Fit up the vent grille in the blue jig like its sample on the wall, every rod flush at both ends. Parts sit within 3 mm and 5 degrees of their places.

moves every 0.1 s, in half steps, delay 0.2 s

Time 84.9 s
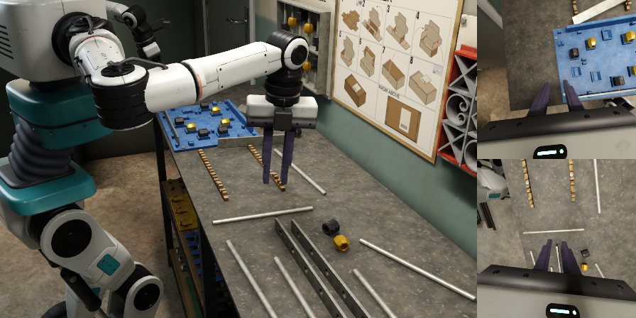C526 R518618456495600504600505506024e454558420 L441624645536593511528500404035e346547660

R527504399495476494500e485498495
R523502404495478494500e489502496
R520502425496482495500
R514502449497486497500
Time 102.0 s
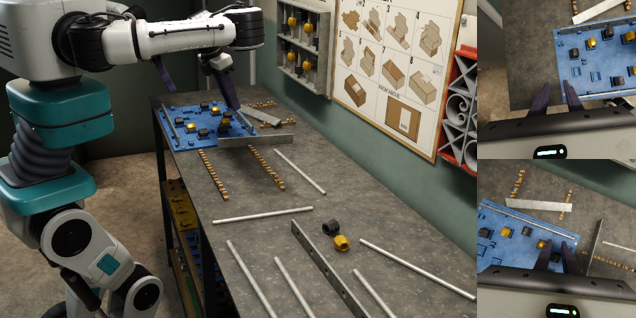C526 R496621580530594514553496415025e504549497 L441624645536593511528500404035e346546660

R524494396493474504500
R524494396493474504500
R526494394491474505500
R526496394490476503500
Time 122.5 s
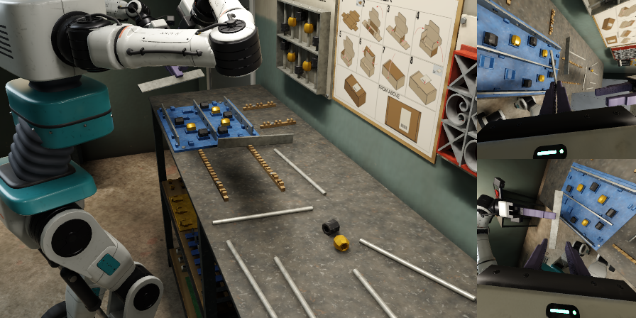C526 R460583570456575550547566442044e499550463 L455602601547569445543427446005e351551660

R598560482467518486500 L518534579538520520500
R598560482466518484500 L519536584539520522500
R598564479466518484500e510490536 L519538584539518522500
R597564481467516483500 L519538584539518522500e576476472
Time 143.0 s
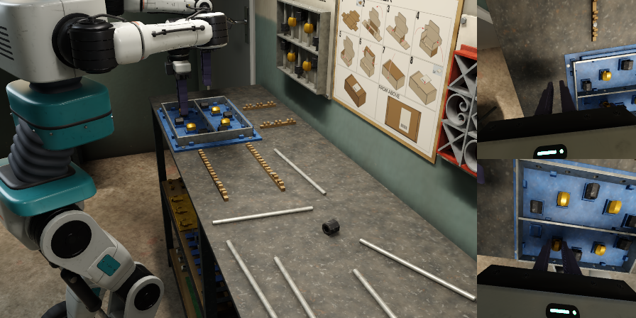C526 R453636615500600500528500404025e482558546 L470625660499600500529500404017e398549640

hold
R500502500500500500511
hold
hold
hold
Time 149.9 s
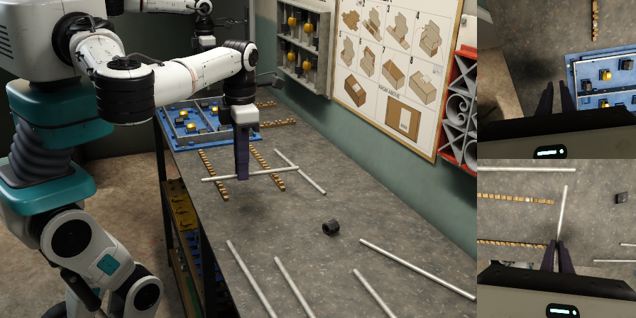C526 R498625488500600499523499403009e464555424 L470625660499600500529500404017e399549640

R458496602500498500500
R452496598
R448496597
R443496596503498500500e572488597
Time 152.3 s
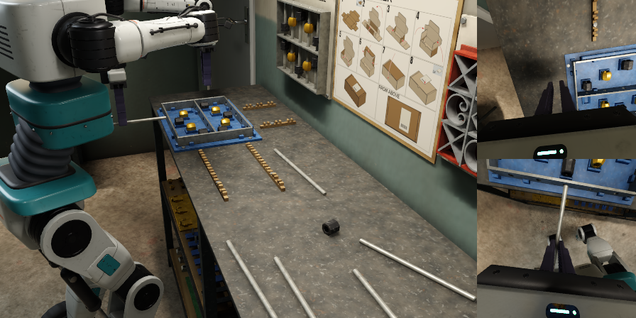C526 R409635586500600499529499404009e476558552 L470625660499600500529500404017e399549640

hold
hold
R508498501500500497505
R513496502
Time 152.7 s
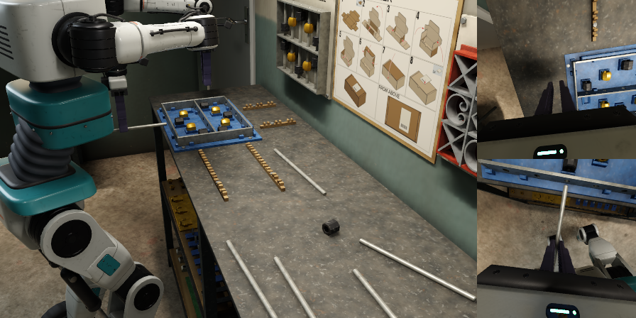C526 R410638586499600500529500404009e476559552 L470625660500600500529500404017e399549640

R514498504
R514498504
R514498504
R511498504
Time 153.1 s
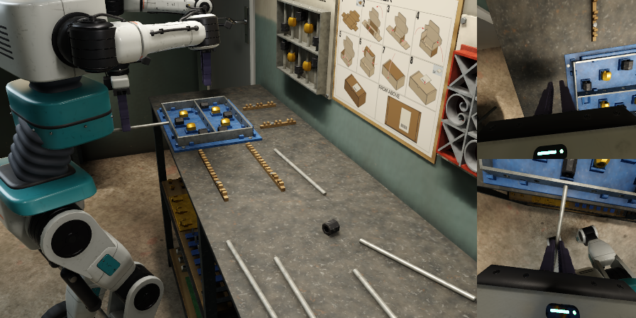C526 R412637587501600500529500404009e477558551 L470625660500600500529500404017e399549640

R507500502
hold
hold
hold
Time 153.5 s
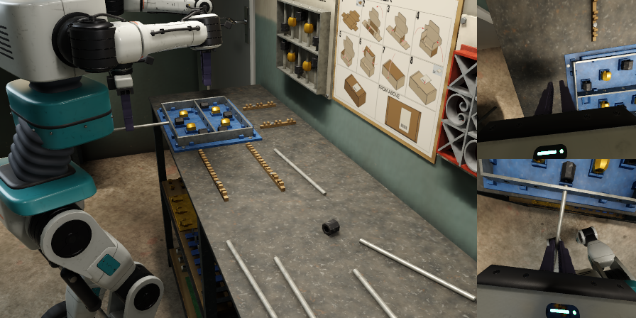C526 R414637587501600500529500404010e478558550 L470625660500600500529500404017e399549640

R518498506
R537498510
R547498512e523490478
R547500515e522490479
R547500515e520492480
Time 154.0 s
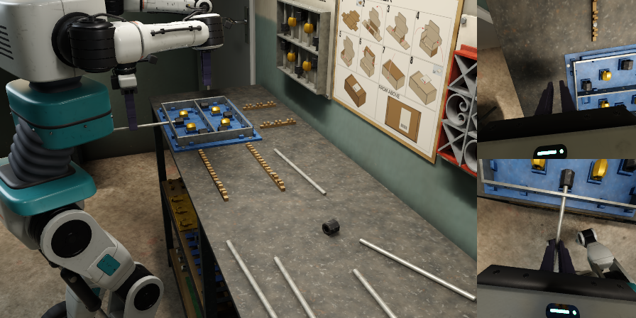C526 R419637589500600500529500404010e481557547 L470625660500600500529500404017e399549640

R549500514
R550498515
R546498514
R537498510502500499500
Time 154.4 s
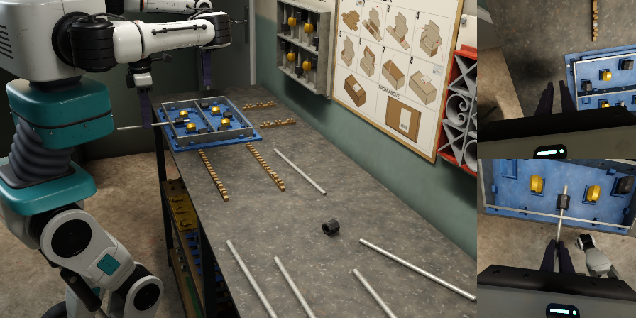C526 R430637592500600500529500404010e485556543 L470625660499600500529500404017e399549640

R529498509
R525500508
R521500506
R511500504
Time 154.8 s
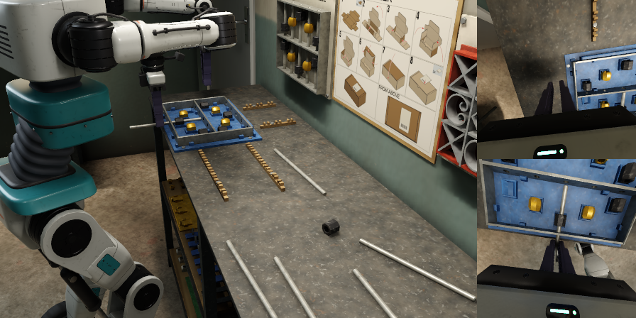C526 R438637594501600500529500404010e488556540 L470625660500600500529500404017e399549640

hold
hold
R500500500500500500510
hold
hold
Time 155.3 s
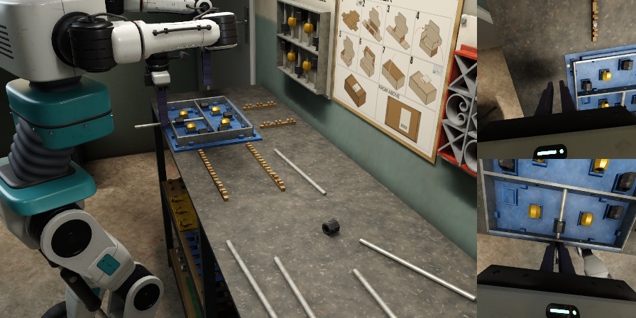C526 R440637595501600500529500404010e488556539 L470625660499600500529500404017e399549640

hold
hold
hold
R496496498500500500481
R481484493
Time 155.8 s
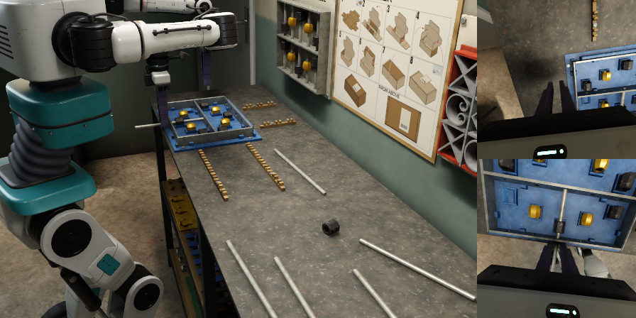C526 R440637595501600500529500404020e488556539 L470625660500600500529500404017e399549640

R461474488
R432480482
R409492473
R402500471
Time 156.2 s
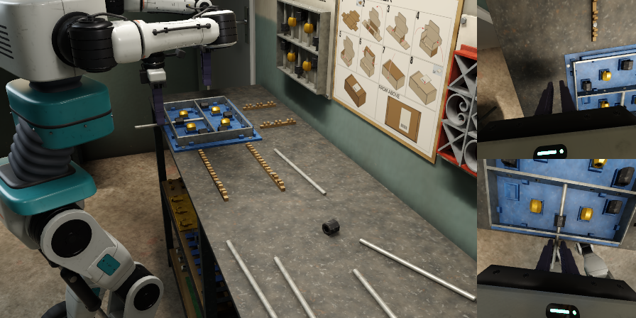C526 R434633593501600501529500404001e486554542 L470625660499600500529500404017e399549640

R411506473
R450518485
R492528497
R524522506
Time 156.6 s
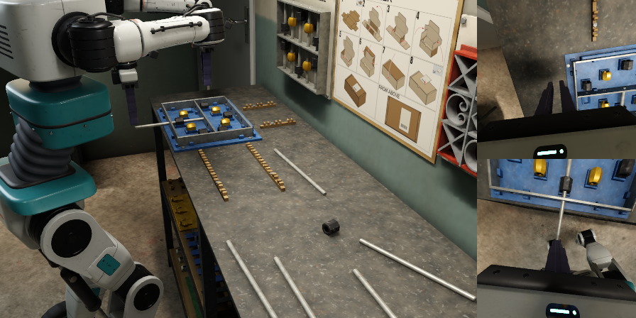C526 R414634587501600500529500404000e478556550 L470625660499600500529500404017e399549640

R543508513
R557500517
R564498519
R564498519
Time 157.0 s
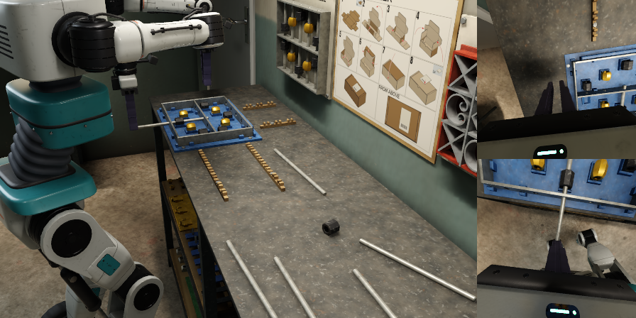C526 R420638589501600500529500404000e482557547 L470625660500600500529500404017e399549640

R557500517
R543500513
R532500510
R525500508
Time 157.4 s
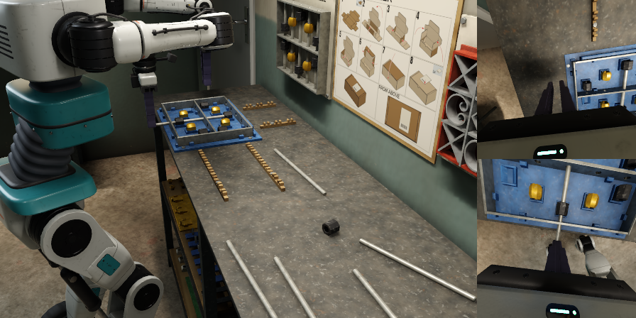C526 R433637593500600500529500404000e486557541 L470625660500600500529500404017e399549640

R524500506
R524500506
R522500507
R512500505
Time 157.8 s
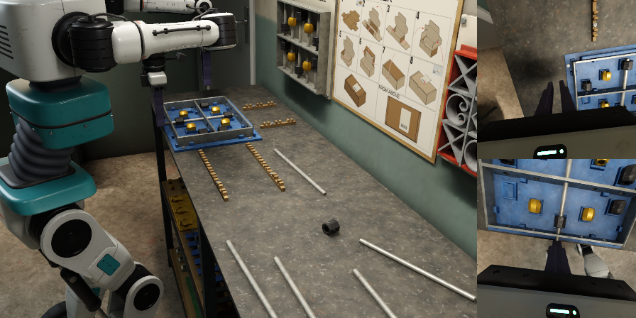C526 R438637594501600500529500404000e488556539 L470625660500600500529500404017e399549640

R504500502
hold
hold
R499484498
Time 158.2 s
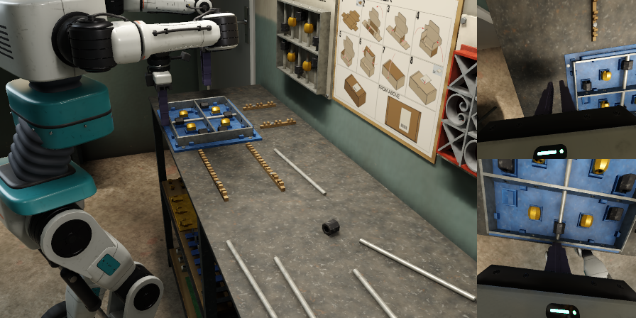C526 R440637595500600500529500404000e488556539 L470625660500600500529500404017e399549640

R496468498500500500500
R493454498
R493450498
R500460500
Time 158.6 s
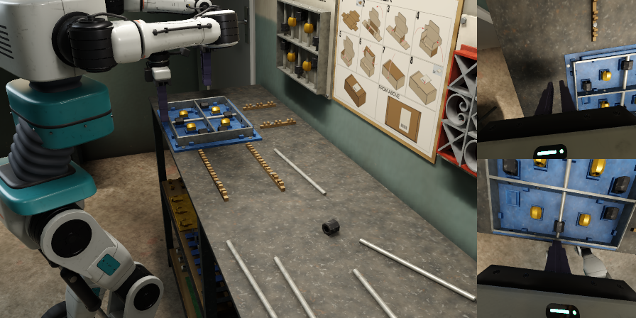C526 R440631595500600500529500404000e489553539 L470625660499600500529500404017e399549640

R508474503
R507488502
R503496500
hold
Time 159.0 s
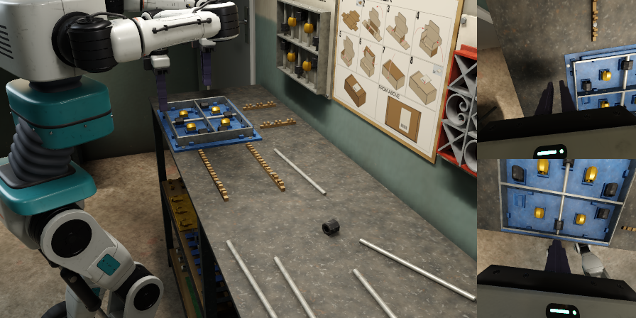C526 R441625595500600500529500404000e489550538 L470625660499600500529500404017e399549640

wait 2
B500500505
B500500514
B500500525
R498500501 L498500501 B500500535
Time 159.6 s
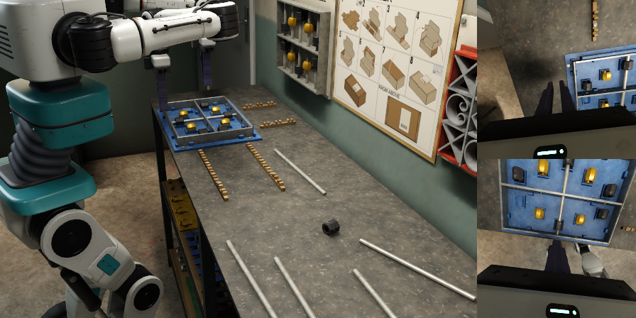C526 R440625596500600500530500405000e489550540 L469625661499600500530500405017e397549640

L498500501 B500500544
L498500501 B500500552
L498500501 B500500560
R498500501 B500500566
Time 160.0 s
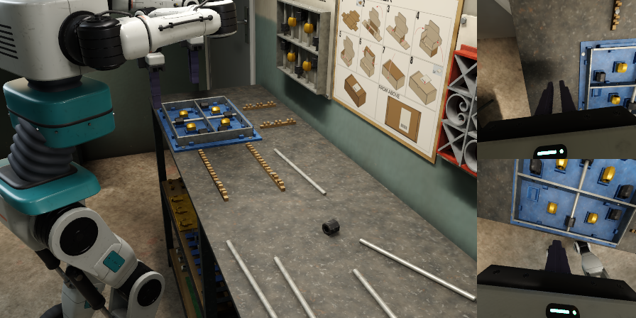C526 R432625603500600500541500409000e486550555 L453625671499600500541500409017e382549642

L497500500 B500500571
B500500575
B500500578
B500500579
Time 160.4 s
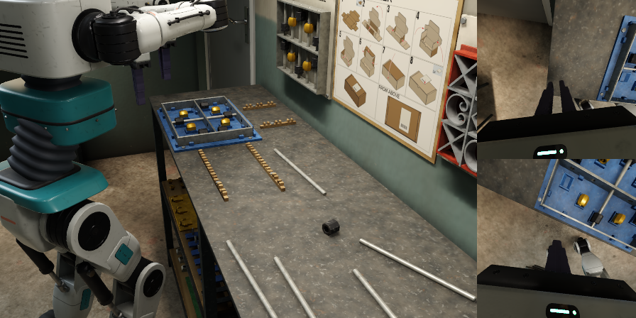C526 R415625612500600500559500419000e478550577 L422625683500600500559500419017e357549641

B500500579
L500500500 B500500577
B500500574
L500500500500500500500 B500500570
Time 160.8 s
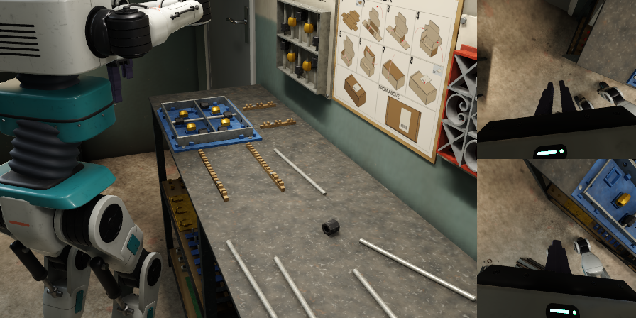C526 R394625619500600500576500435000e464550600 L383625690500600500576500435017e331549633

B500500565
L502500499 B500500559
B500500551
B500500543
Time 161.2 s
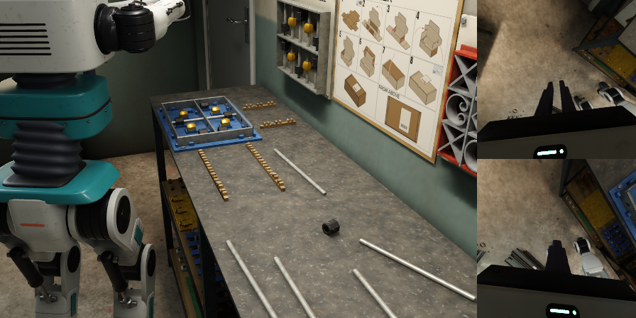C526 R375625621500600500588500453000e447550616 L350625687500600500588500453017e311549621

B500500533
L501500502 B500500523
R503500500 L503500500 B500500513
L504500499 B498500503
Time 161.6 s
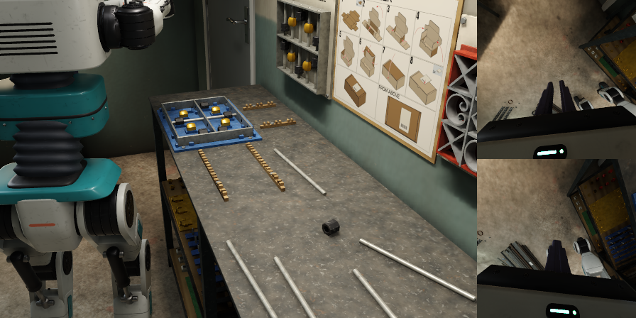C526 R364625620500600500593500464000e438550623 L331625683500600500593500464017e302549614

B492500491
B483500478
R502500499 L503498500 B472501465
B463502453
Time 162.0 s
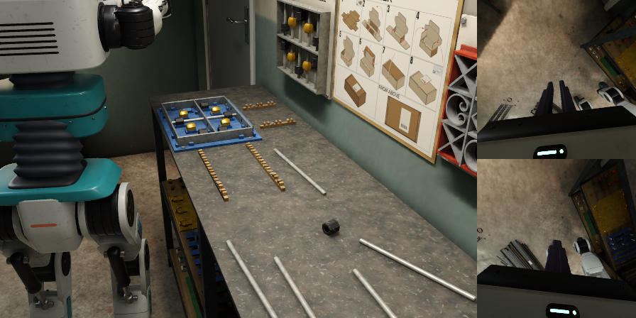C526 R365625618500600500593500463000e441550618 L332625681500600500593500463017e304549612

R503498497 L502498499 B455502443
R502498499 L502498499 B449503435
B444504430
B441504426
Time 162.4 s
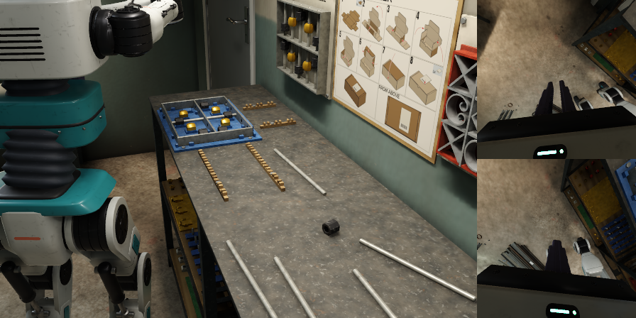C526 R379625601500600500586500450000e455550587 L356625669500600499586500450017e320549604

B441504425
B442504426
B445504430
B449503435
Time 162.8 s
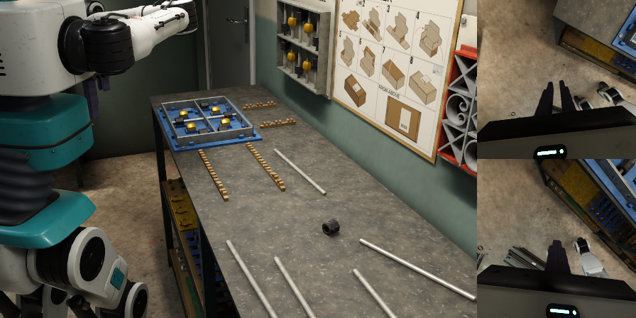C526 R394625573500600500573500431000e465550542 L387625644500600500573500432017e337549589

B455503443
B463502453
B472501464
L498502504 B482500476
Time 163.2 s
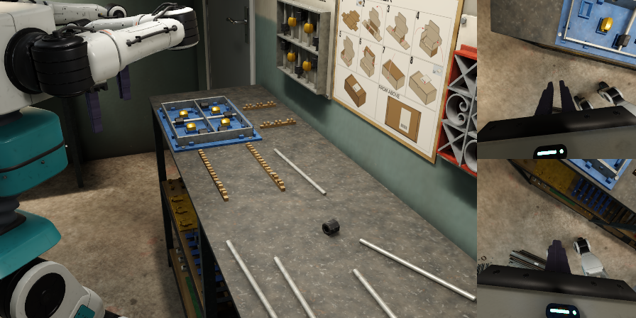C526 R401625548500600501559500419000e466550507 L408624619499600500559500419017e348549575

B492500489
R498502501 L497502503
hold
R498500501
